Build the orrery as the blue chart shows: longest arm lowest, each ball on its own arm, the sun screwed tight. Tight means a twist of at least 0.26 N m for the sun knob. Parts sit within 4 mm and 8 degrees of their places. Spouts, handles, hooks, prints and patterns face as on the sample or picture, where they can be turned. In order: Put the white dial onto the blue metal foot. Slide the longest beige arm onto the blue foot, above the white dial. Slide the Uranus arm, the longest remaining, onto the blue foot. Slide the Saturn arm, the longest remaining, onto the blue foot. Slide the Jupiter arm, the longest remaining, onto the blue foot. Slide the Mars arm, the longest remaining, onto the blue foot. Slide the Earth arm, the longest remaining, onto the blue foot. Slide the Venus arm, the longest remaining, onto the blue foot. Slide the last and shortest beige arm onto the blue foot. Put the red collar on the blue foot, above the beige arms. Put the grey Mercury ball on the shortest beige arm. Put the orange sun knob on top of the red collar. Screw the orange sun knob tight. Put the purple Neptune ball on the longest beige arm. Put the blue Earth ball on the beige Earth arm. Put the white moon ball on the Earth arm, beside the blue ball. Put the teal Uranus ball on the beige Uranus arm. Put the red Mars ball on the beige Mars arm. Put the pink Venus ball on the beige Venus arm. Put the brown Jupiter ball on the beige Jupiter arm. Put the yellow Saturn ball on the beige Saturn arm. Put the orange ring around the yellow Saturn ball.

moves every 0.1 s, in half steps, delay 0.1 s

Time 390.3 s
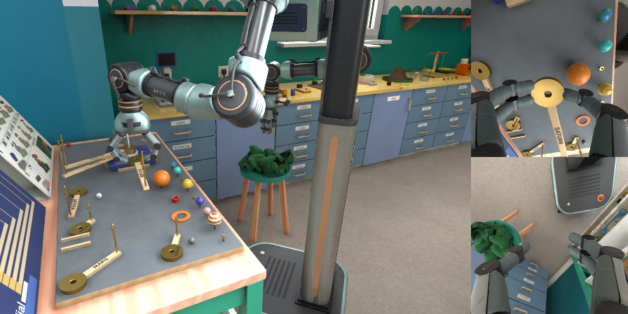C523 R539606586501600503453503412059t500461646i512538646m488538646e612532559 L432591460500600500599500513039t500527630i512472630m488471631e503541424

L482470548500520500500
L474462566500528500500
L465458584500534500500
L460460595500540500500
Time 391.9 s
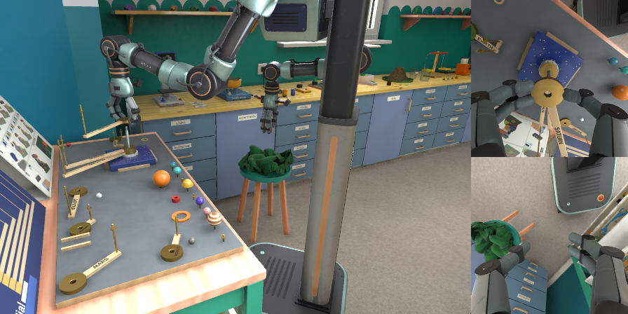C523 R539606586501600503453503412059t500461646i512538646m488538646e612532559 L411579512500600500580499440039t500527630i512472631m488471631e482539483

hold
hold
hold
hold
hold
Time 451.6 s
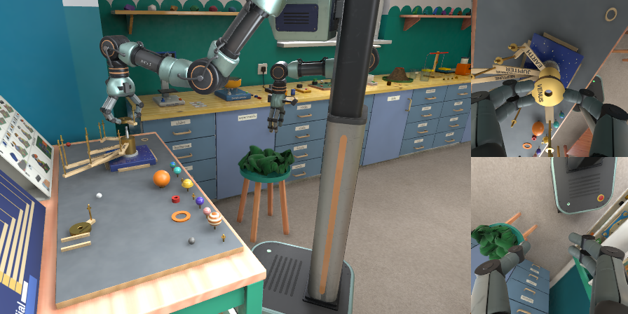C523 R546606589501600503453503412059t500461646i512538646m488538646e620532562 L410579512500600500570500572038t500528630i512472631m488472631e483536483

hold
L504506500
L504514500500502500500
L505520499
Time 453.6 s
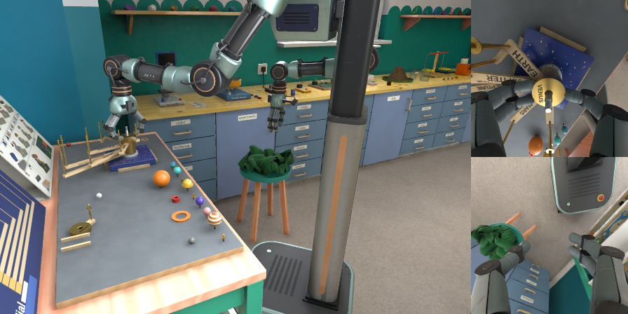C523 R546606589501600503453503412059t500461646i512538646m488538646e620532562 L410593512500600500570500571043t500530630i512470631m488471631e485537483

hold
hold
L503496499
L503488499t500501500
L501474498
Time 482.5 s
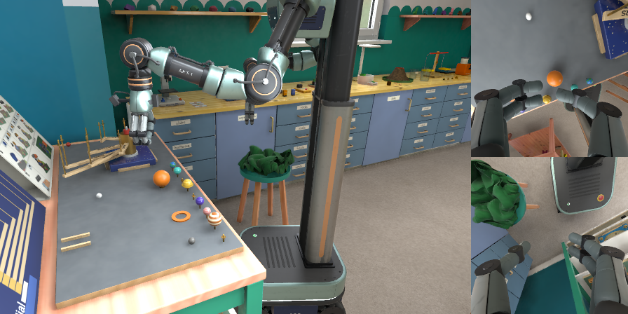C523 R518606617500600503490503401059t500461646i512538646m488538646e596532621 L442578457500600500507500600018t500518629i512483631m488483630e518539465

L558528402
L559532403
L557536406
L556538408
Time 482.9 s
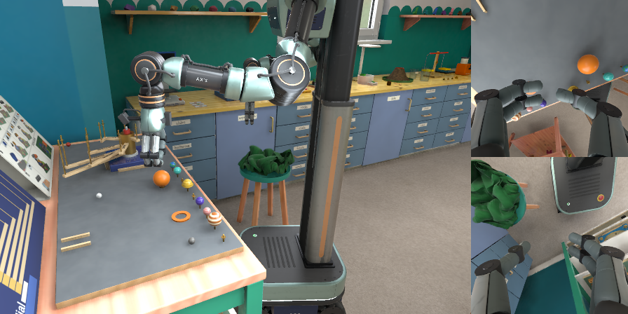C523 R518606617500600503490503401059t500461646i512538646m488538646e596532621 L455586435500600500507500600018t500518629i512483631m488483631e534531443

L555538410
L556540408
L556542405
L554540411
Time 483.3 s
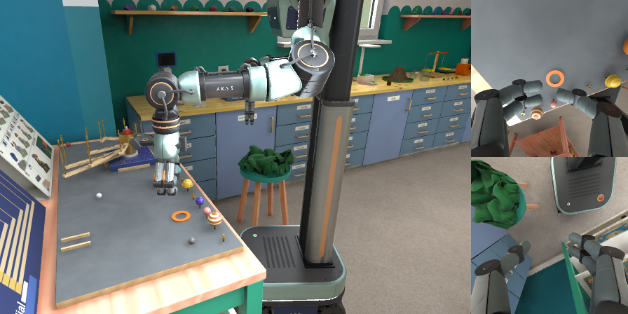C523 R518606617500600503490503401059t500461646i512538646m488538646e596532621 L465593418500600500507500600018t500518629i512483631m488483631e541524436

L550536418
L544530428
L531522449
L519512469
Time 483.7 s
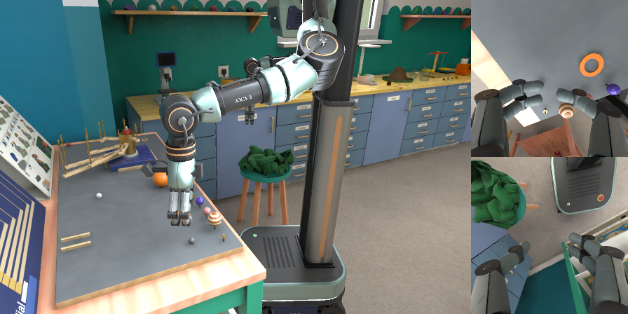C523 R518606617500600504490504401059t500461646i512538646m488538646e596532621 L475601401500600501507499600018t500518629i512483631m488483631e545519431

L508506486
L504504498
hold
L501500503
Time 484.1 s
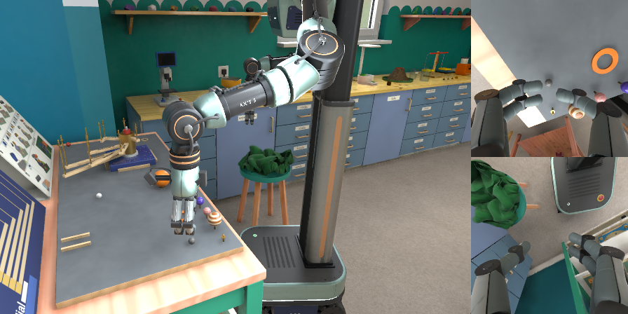C523 R518606617500600504490503401059t500461646i512538646m488538646e596532621 L476603399500600500507500600018t500518629i512483631m488483631e545519431

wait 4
L501498503
L500498504
hold
hold
hold
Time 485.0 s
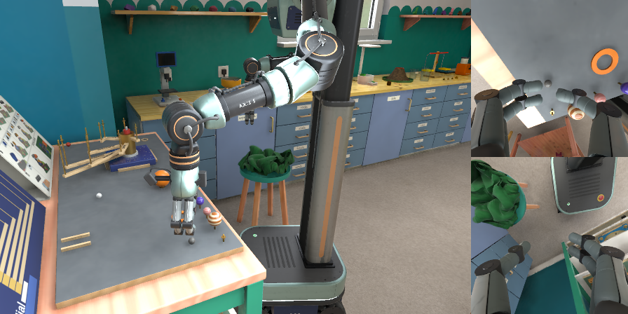C523 R518606617500600504490503401059t500461646i512538646m488538646e596532621 L476603399500600500507500600018t500518629i512483631m488483631e544520431

L502504504
L505512503
L508526502
L506536501
L504536500
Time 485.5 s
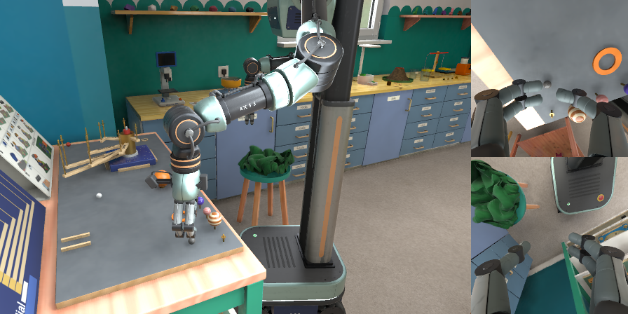C523 R518606617500600504490503401059t500461646i512538646m488538646e596532621 L477607399500600500507500600018t500518629i512483631m488483631e543522433

L502526501
L502518501
L501512503
hold
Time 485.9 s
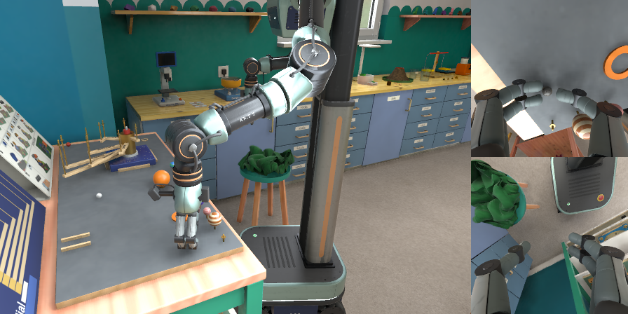C523 R518606617500600504490503401059t500461646i512538646m488538646e596532621 L477613399500600500507500600018t500518629i512483631m488483631e541525436

hold
hold
Lt500495501i500505500m500505500
hold
Li500505500m500505500
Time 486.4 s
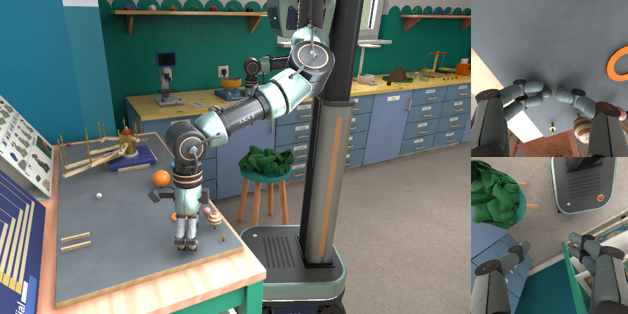C523 R518606617500600504490504401059t500461646i512538646m488538646e596532621 L477613399500600500507500600014t500516630i512485631m488485631e541525436

Lt500496500i500505500m500505500
Li500505500m500505500
Lt500502500i500505500m500500499
Lt500502499i500505500
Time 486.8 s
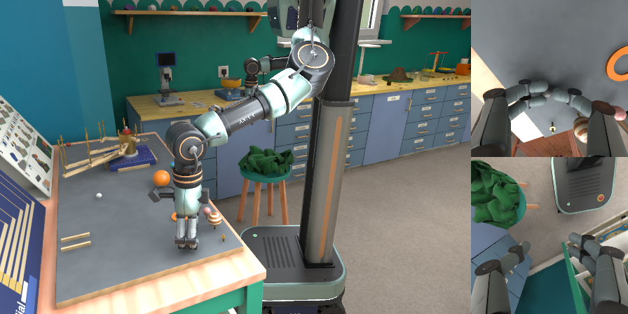C523 R518606617500600504490503401059t500461646i512538646m488538646e596532621 L477613399500600500507500600005t500512631i512491631m488489632e541525436

Lt500498498i500500499m500502499
Lt500496498i500500499m500504499
hold
Li500501499
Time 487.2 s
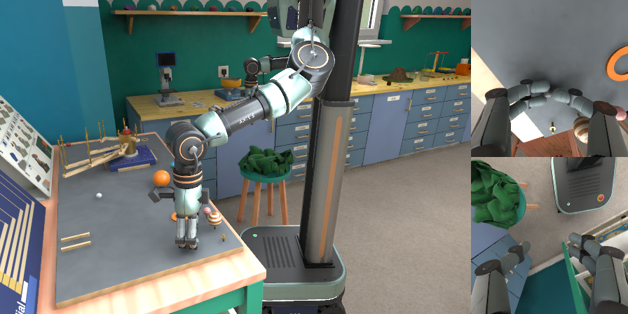C523 R518606617500600504490503401059t500461646i512538646m488538646e596532621 L477613399500600500507500600005t500512629i512492630m488489631e541525436

hold
hold
L502492501
L501482503
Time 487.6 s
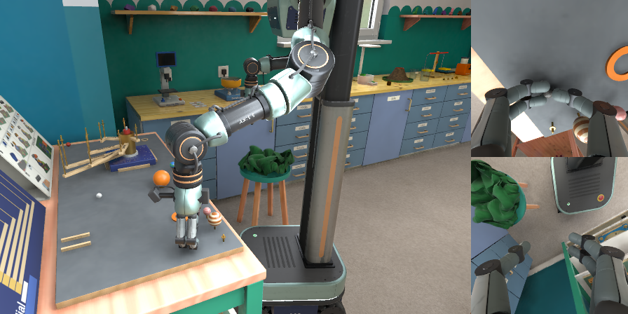C523 R518606617500600504490503401059t500461646i512538646m488538646e596532621 L477613399500600500507500600004t500512629i512492630m488489631e541525436

L495472511
L487464525
L474458550
L460450569
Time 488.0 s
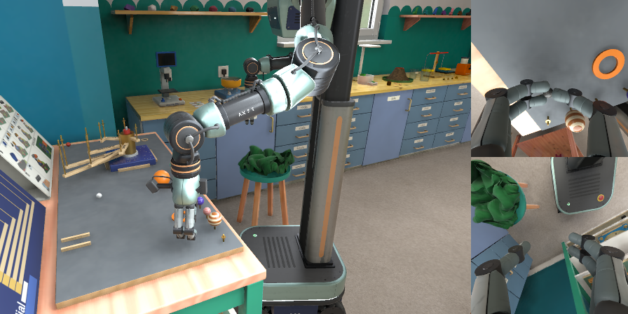C523 R518606617500600504490504401059t500461646i512538646m488538646e596532621 L475607404500600500507500600004t500512629i512492630m488489631e544523434

L451448585m500504497
L449450591i500500501
L446450596
L447452594
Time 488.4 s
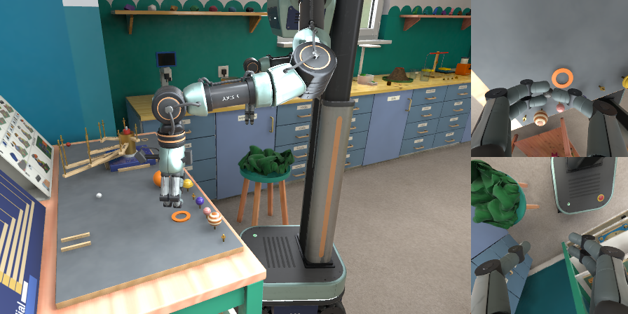C523 R518606617500600504490504401059t500461646i512538646m488538646e596532621 L465598419500600500507500600004t500512629i512492630m488489631e542525436

L445452593
L443452597
L444452595
L446456596
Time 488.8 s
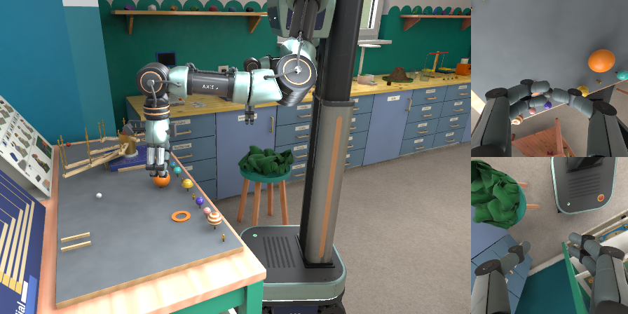C523 R518606617500600504490504401059t500461646i512538646m488538646e596532621 L454588438500600500506500600004t500512629i512492631m488489631e534533445

L446458596m500505497
L445462598
L444464599
L444470599
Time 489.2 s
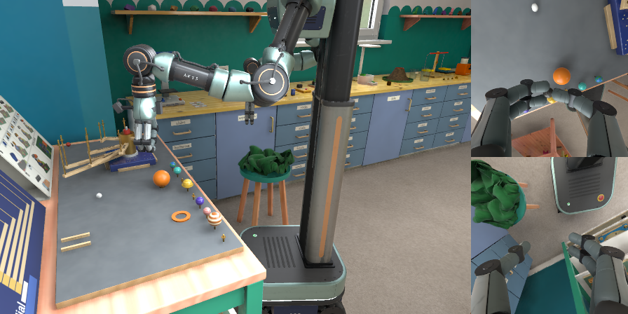C523 R518606617500600504490504401059t500461646i512538646m488538646e596532621 L442580458500600500506500600004t500512629i512492631m488489631e521539461

L444474599
L443476601
L445478602
L445480602
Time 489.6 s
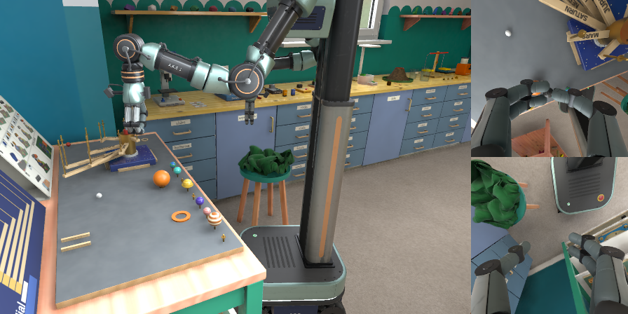C523 R518606617500600504490503401059t500461646i512538646m488538646e596532621 L430575478500600500506500600004t500512629i512492631m488489631e508539480

L444484599
L442484603
L443484601
L444484599
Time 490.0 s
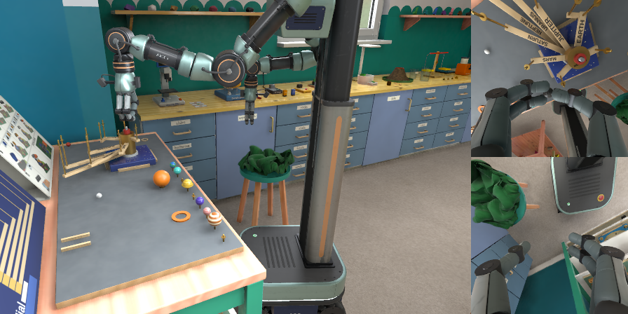C523 R518606617500600503490503401059t500461646i512538646m488538646e596532621 L418572499500600500507500600004t500512629i512492631m488489631e497533497

L446486591
L455488578
L467490557
L481494535
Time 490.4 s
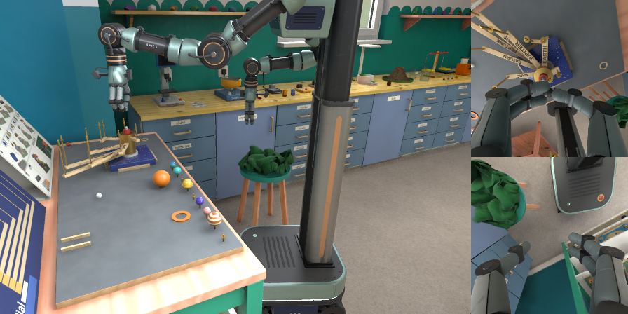C523 R518606617500600503490503401059t500461646i512538646m488538646e596532621 L408570517501600500507500600004t500512629i512492631m488489631e487521508

L492498516
L500502504
L503502499
hold
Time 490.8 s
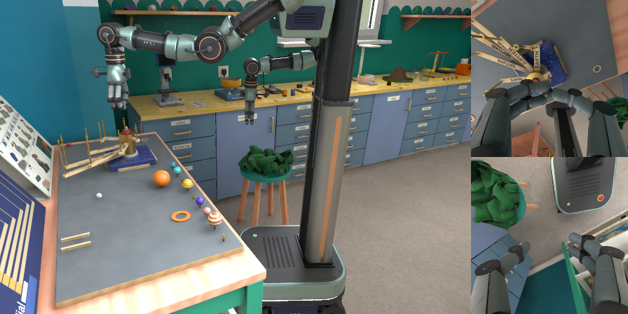C523 R518606617500600503490503401059t500461646i512538646m488538646e596532621 L406570520500600500506500600004t500512629i512492631m488489631e484517511

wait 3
L504498498
L503498495
hold
hold
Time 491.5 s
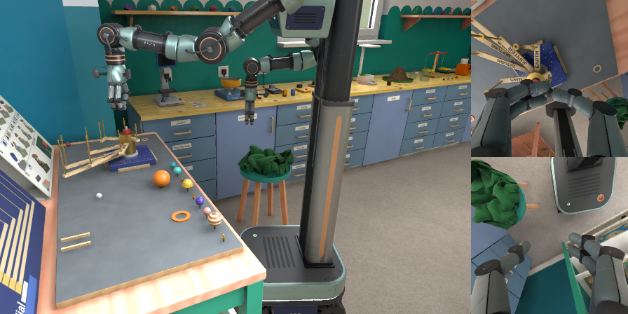C523 R518606617500600503490503401059t500461646i512538646m488538646e596532621 L406570520500600500506500600004t500512629i512492631m488489631e485518510

L503498499
hold
L504504500
L504516500
L504528500
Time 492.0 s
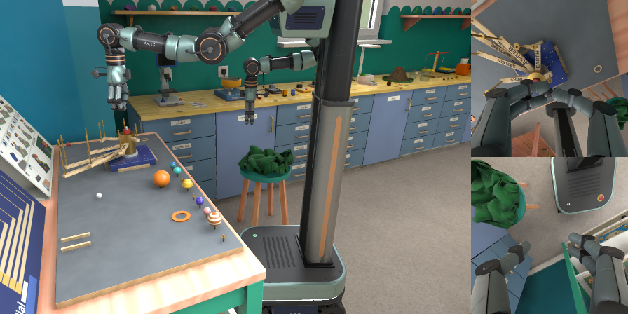C523 R518606617500600503490503401059t500461646i512538646m488538646e596532621 L406572520500600500507500600004t500512629i512492631m488489631e485518510

L503532499
L503530499
L503522499
L503514499
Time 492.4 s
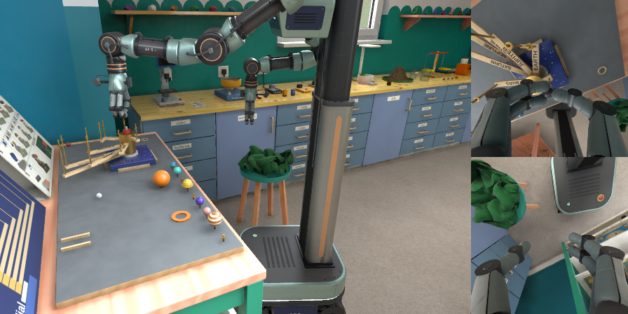C523 R518606617500600503490503401059t500461646i512538646m488538646e596532621 L406578520500600500507500600004t500512629i512492631m488489631e485519510

hold
hold
hold
Lt500498500i500501500
hold
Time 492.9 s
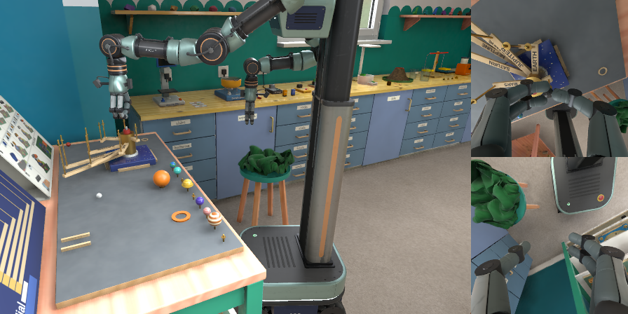C523 R518606617500600503490503401059t500461646i512538646m488538646e596532621 L406578520500600500507500600004t500512629i512492630m488490630e485518510

hold
hold
L504508498
L504512498500504500500
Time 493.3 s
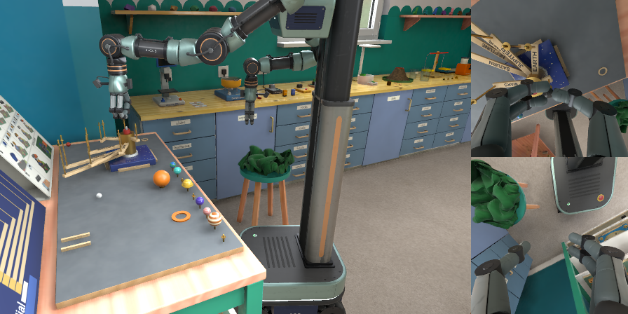C523 R518606617500600503490503401059t500461646i512538646m488538646e596532621 L406578520500600500507500600004t500512629i512493630m488490630e485518510

L505510496500522500500
L507510497500546500500
L507508497498576499500
L507508497498596499500t500495498i500503499
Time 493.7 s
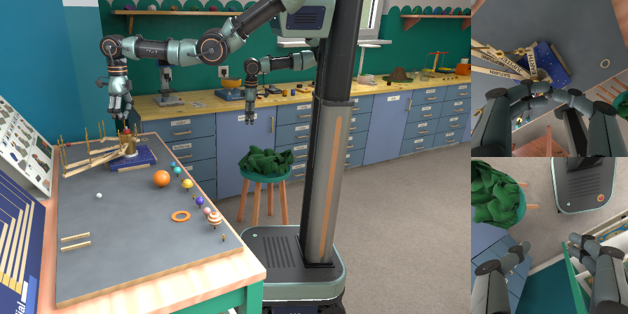C523 R518606618500600503490503401059t500461646i512538646m488538646e596532621 L406579520499600500527500596003t500512629i512492630m488491629e485519510

L506508494499610497500
L506508494501612498500
L506508494500614500500t500494498i500504498m500505499
L506508494500612500500
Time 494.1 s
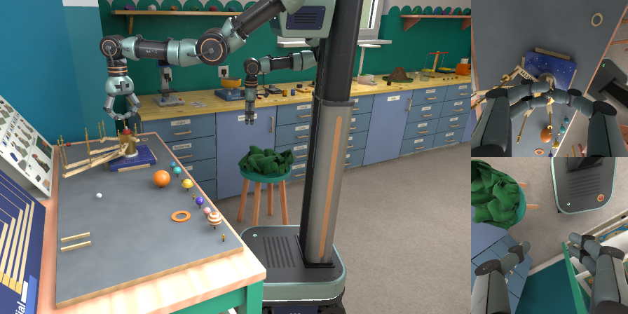C523 R518606618500600503490503401059t500461646i512538646m488538646e596532621 L406579520500600500586500552003t500512628i512492630m488491629e485519510

L506508494498614499500t500493497i500505498m500505498
L504506493498614499500
L504506493500616500500
L502508492500608500500t500492496i500506497m500506497
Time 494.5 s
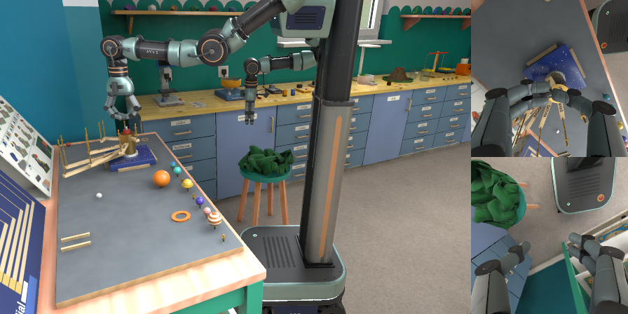C523 R518606618500600503490503401059t500461646i512538646m488538646e596532621 L407579520499600500597501475002t500511628i512492630m488491630e486519510

L502506492498592499500
L504506493498566499500
L503506495500538500500t500491495i500507496m500507496
hold
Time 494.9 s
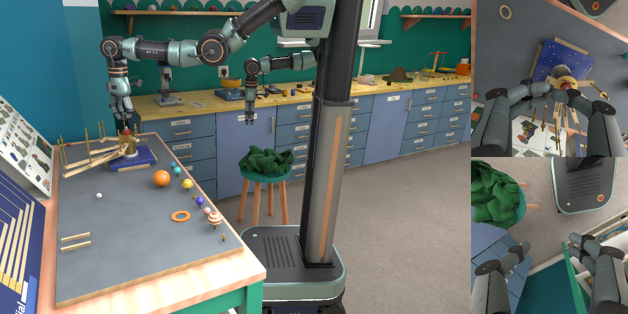C523 R518606618500600503490503401059t500461646i512538646m488538646e596532621 L407580519499600500568500427001t500510628i512493629m488491629e486519510

Li500508496m500508496
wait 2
L503506495
L503508495499496497500
L503508495499478497500
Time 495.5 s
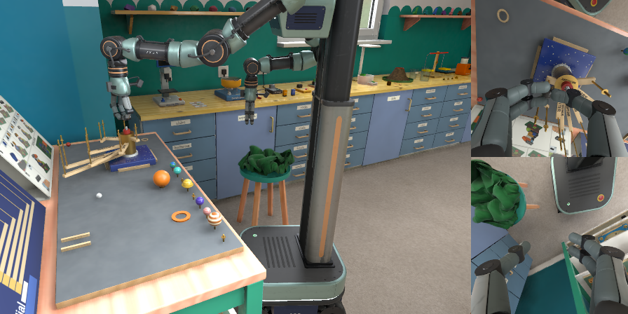C523 R518606618500600503490503401059t500461646i512538646m488538646e596532621 L406580519499600500566501425001t500510628i512493629m488491629e486519509

L505508496500454500500
L505508496500424500500
L507508497501402498500
L507508497501392498500
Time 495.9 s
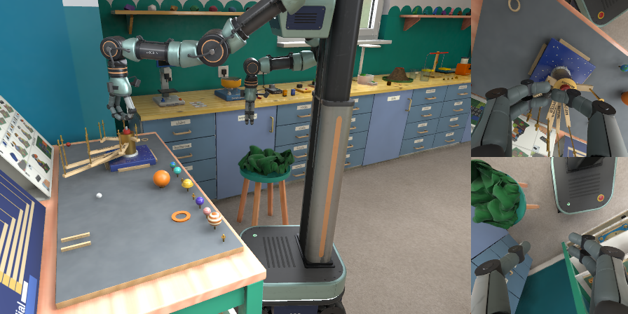C523 R518606618500600503490503401059t500461646i512538646m488538646e596532621 L406580519499600500585501448001t500510628i512493628m488491629e486519509

L507508497499386497500
L505508499499386497500
L504508498500386500500
L504508498500386500500
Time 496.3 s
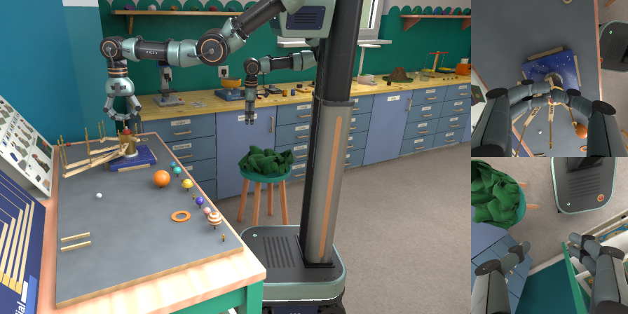C523 R518606618500600503490503401059t500461646i512538646m488538646e596532621 L406580520500600500598500521001t500510628i512494628m488491629e485519510

L504508498501386498500
L504508498501386498500
L504508498501392498500
L504508498501408498500
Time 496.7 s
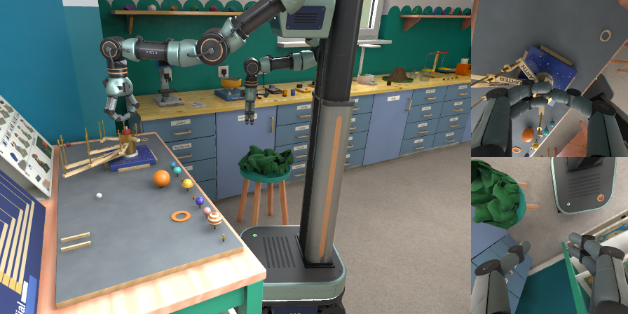C523 R518606617500600503490503401059t500461646i512538646m488538646e596532621 L406580520499600500555500584001t500511628i512494628m488491629e485519510

L504508498501432498500t500490494i500505498
L505508496500462500500
L507508497
L507508497499496497500
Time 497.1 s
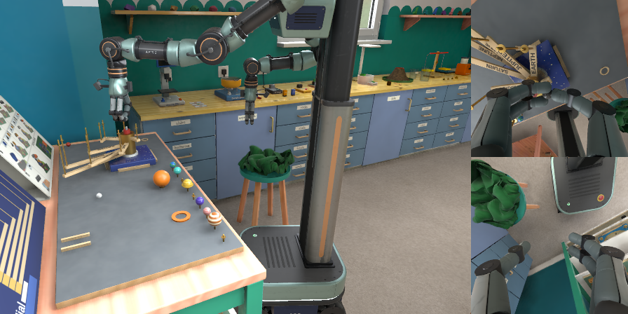C523 R518606617500600503490503401059t500461646i512538646m488538646e596532621 L406580520499600500508500600001t500511628i512494628m488491629e485518510

hold
hold
hold
L507508497500504500500
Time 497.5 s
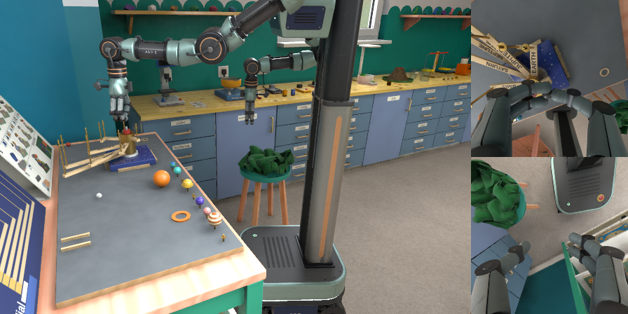C523 R518606617500600503490503401059t500461646i512538646m488538646e596532621 L406580520500600500507500600001t500511628i512494628m488491629e485518510

L507508497500522500500
L507508497500544500500
L507508497501574498500
L508508495501600498500
